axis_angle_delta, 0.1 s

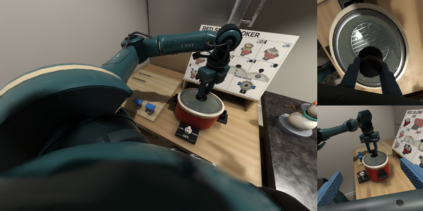R 521 -168 341, -17 97 -18, 99 17 0, 110. L 457 202 193, 0 1 -100, 97 -23 0, 36. Base. Head 50 49. Camera 79 60 503, 42 51 -75, 77 -64 0

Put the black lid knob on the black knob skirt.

right position: 0.0 0.0 0.0
left position: 0.0 0.0 -0.4; rotation: -0.53 -0.84 0.09 0.1; gripper: 2.4
base: 0.0 0.0 0.0
